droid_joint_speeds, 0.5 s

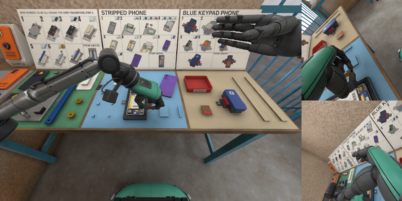R joints 21 44 21 130 -80 60 -109, 452 -178 1137, 0 100 -1, 100 0 -10, 96, tips 15 -12 123, 21 106 124, 4 106 125, -13 107 122, -28 104 102. L joints 74 41 -64 115 88 -70 -24, 423 1 874, 1 -1 -100, 0 100 -1, 2, tips 17 -34 106, 18 -57 108, 6 -45 63, -10 -43 56, -22 -42 51. Torso joints 181. Base. Head 0 38. Camera 174 0 1220, 64 0 -76, 0 -100 0

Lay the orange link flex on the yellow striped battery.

[0.00, 0.00, 0.00, 0.00, 0.00, 0.00, 0.00, 0.00, 0.000, 0.000, 0.000, 0.000, 0.000, 0.000, 0.000, 0.000, 0.000, 0.000, 0.000, 0.000, 0.000, 0.000, 0.000, -0.12, 0.21, 0.07, -0.05, 0.13, 0.00, -0.31, 1.00, 0.000, 0.000, 0.000, 0.000, 0.000, 0.000, 0.000, 0.000, 0.000, 0.000, 0.000, 0.000, 0.000, 0.000, 0.000, 0.000, 0.000, 0.000, 0.000, 0.00, 0.00]
